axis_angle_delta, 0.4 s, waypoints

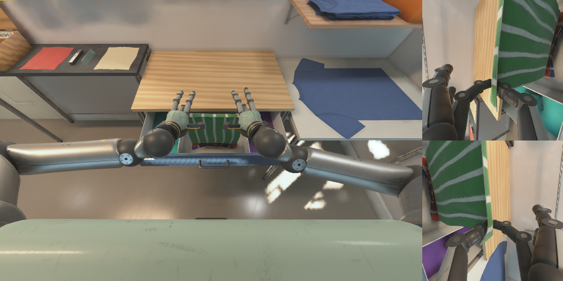R 544 -105 984, 86 21 -46, 47 1 88, 0, tips 0 -8 142, 23 78 145, 0 4 143, -23 87 141. L 543 89 982, 86 -21 -47, -48 0 -88, 0, tips 0 7 142, 23 -78 145, 0 -5 144, -23 -78 145. Base. Head 0 57. Camera 124 0 1450, 54 0 -84, 0 -100 0

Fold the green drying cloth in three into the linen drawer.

right position: 0.0 0.0 0.0; thumb: 0.0 2.3 -1.4; index: 0.0 0.1 0.0; middle: 0.0 -3.3 -2.3; ring: 0.0 0.1 -0.1
left position: 0.0 -0.1 0.0; thumb: 0.0 -2.4 -1.5; middle: 0.0 3.6 -2.7
base: 0.0 0.0 0.0
head: 0.0 -0.1
